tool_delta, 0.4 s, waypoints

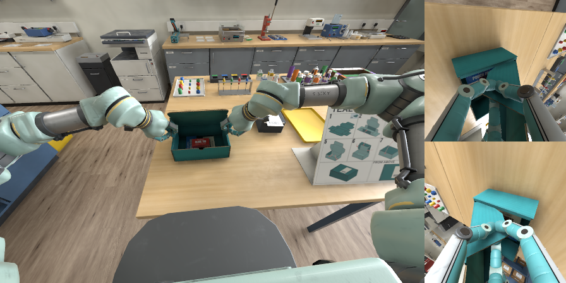R 67 377 441, -33 82 47, -41 33 -85, 2, tips 0 -7 145, 7 3 146, -9 8 147. L -166 377 418, 23 81 54, -57 -33 75, 0, tips 0 6 145, 6 -1 145, -8 -7 146. Base. Head -6 46. Camera 511, 0 72 70, 100 0 0

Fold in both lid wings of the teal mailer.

R501501502500500500519t500488500i511506500m490505499 L502499502501500501527t500478485i472513476m529519474 B500500500
